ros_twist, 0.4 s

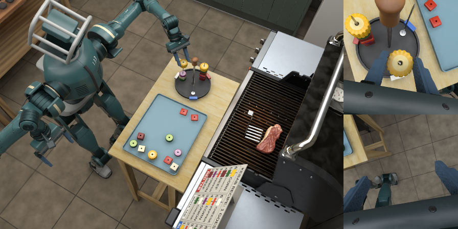R 303 -361 285, 29 -1 -96, 0 -100 1, 110. L 415 375 161, 53 -23 -82, -40 -92 0, 43. Base. Camera 943 -515 1453, -27 40 -87, 83 56 0

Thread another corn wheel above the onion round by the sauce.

right_twist: {linear: {x: 0.000, y: 0.000, z: 0.000}, angular: {x: 0.00, y: 0.00, z: 0.00}}
right_gripper: {position: 0.110}
left_twist: {linear: {x: 0.000, y: 0.000, z: -0.138}, angular: {x: 0.00, y: 0.00, z: 0.00}}
left_gripper: {position: 0.037}
cmd_vel: {linear: {x: 0.000, y: 0.000}, angular: {z: 0.000}}
